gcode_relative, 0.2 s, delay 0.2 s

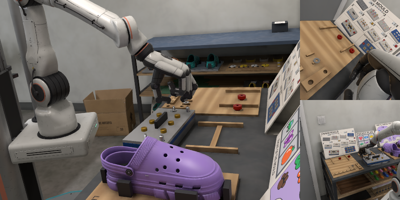R 529 -175 863, 1 1 -100, 100 -4 1, 14, tips 24 41 154, 25 92 157, 8 61 105, -14 57 94, -31 57 83. Base. Camera 481 -1199 1224, -3 95 -31, 99 0 -11

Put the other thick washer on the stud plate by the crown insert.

G91 G1 X4.3 Y11.9 Z0.0 A0.1 B0.0 C-6.4 S14.0
